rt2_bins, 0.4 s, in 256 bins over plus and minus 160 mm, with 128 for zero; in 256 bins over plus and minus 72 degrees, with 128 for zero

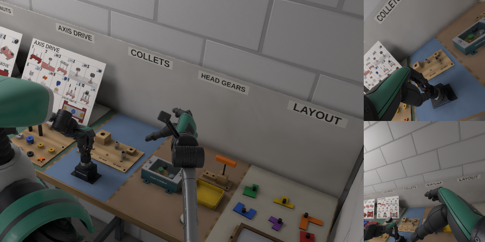R 432 -43 483, -4 85 -52, 94 21 27, 96, tips 15 -12 123, 21 106 124, 4 106 125, -13 107 122, -28 104 102. L 405 362 124, 0 1 -100, -88 -47 -1, 7, tips 15 -35 125, 24 -57 126, 6 -56 126, -10 -42 60, -21 -40 55. Base. Camera -178 -760 1148, 57 60 -57, 77 -63 10

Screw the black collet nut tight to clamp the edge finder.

0 128 128 128 128 128 128 0 128 128 128 128 128 128 128 128 128 128 128 128 128 128 128 127 128 129 128 128 135 181 128 138 128 128 118 128 128 117 128 128 129 131 128 127 129 128 128 128
